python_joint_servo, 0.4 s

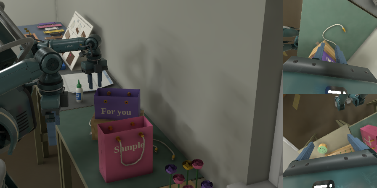R joints 17 129 16 109 -41 105 -154, 273 -353 1259, 0 0 -100, 0 100 0, 110. L joints 139 85 -127 103 -84 100 135, 374 466 1051, 0 0 -100, 89 45 0, 34. Torso joints 403. Base. Camera 418 -1532 1884, 8 91 -40, 100 -9 0
right.servo_j([0.297, 2.251, 0.281, 1.908, -0.714, 1.834, -2.690])
right.gripper.move(0.110)
left.servo_j([2.417, 1.480, -2.214, 1.804, -1.457, 1.751, 2.349])
left.gripper.move(0.034)
torso.move(0.403)
base.move(0.000, 0.000, 0.000)

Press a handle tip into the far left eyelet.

right.servo_j([0.298, 2.251, 0.280, 1.910, -0.715, 1.833, -2.689])
left.servo_j([2.069, 1.423, -2.130, 1.561, -1.506, 1.502, 2.457])
